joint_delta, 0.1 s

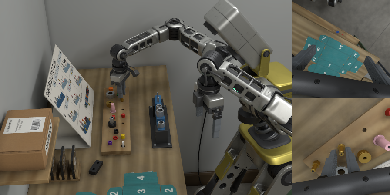R joints 113 71 -119 90 -83 83 -124, 436 -437 59, 0 0 -100, 64 77 0, 20. L joints 147 52 -107 96 128 -115 47, 350 270 355, 0 0 -100, 0 100 0, 110. Torso joints 375. Camera 891 1368 1244, -25 -80 -55, -95 32 -3

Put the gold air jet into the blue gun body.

R501501500502500500502486
